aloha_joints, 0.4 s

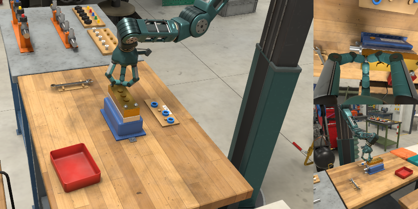R joints -28 36 63 -37 -114 -66, 528 166 118, 9 3 -100, 10 99 4, 9, tips 0 -12 137, 11 7 138, -11 6 137. Torso joints 843. Base. Camera 582 1321 807, -14 -82 -55, -99 10 9
[-0.485, 0.630, 1.103, -0.643, -1.993, -1.148, 0.06, 0.000, -0.012, 0.137, 0.011, 0.007, 0.138, -0.011, 0.006, 0.137, 0.843, 0.000, 0.000, 0.000]

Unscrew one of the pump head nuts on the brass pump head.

[-0.508, 0.539, 1.257, -0.720, -1.805, -1.504, 0.00, 0.000, -0.004, 0.131, -0.001, 0.000, 0.128, 0.000, 0.000, 0.128, 0.843, 0.000, 0.000, 0.000]
